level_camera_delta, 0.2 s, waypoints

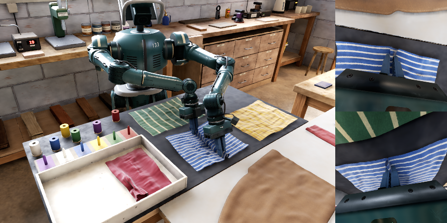R 135 634 928, 17 95 -27, 84 1 54, 2. L 229 634 784, 22 92 -34, -85 0 -53, 8. Base. Camera 651, 1 50 87, 100 -2 0

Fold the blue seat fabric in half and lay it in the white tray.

R500489500501501499499 L501491500501500500498 B500500500
